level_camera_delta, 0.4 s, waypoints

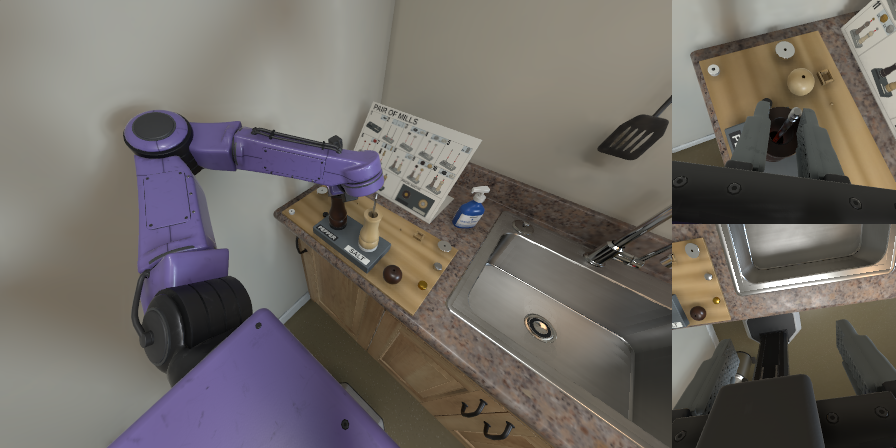R 480 117 170, 0 100 0, 76 0 -66, 94. L 6 406 494, -20 72 67, 96 0 30, 28. Base. Head 41 49. Camera 603, 0 75 66, 100 0 0

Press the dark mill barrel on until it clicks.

R500500496500500500500 L499513504500500500499
